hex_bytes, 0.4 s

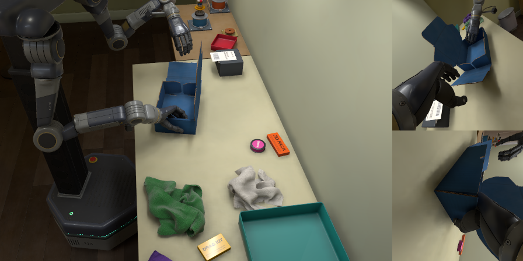R -58 1010 1064, 71 70 -13, 15 4 99, 4, tips 12 37 123, 20 56 124, 5 57 124, -12 57 120, -27 56 109. L -70 897 1456, 17 97 -18, -33 23 92, 56, tips 15 -11 124, 21 -82 126, 4 -82 125, -12 -83 122, -27 -85 110. Base. Camera 1034, 0 69 72, 100 0 0

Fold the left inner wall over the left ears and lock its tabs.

800800800800800800FFF8008008008008008008008008008008008008008008006D198AAC0A7D9027CD6AC800800800800800800800800800800800800800800800800800800
